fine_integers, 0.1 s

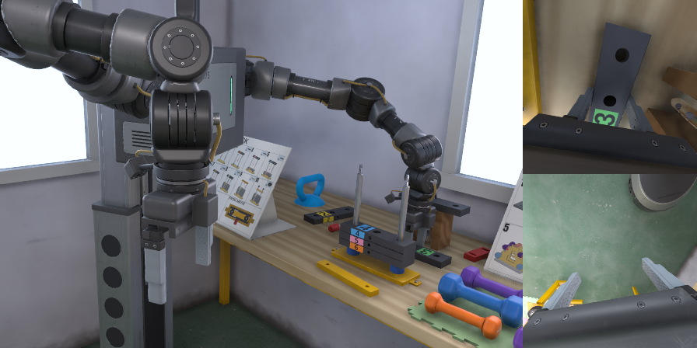R 354 -549 1015, 0 0 -100, 0 100 0, 110. L 620 282 777, -1 1 -100, 47 88 0, 56. Base. Camera 657 -1067 1308, -34 91 -25, 93 36 3
35431,-54936,101495,0,-31402,8,11000,62004,28228,77668,-7532,-30427,-73,5597,0,0,0

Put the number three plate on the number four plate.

35333,-55011,101507,0,-31415,0,11000,62035,28134,79824,-7543,-30455,-135,4586,2,0,1
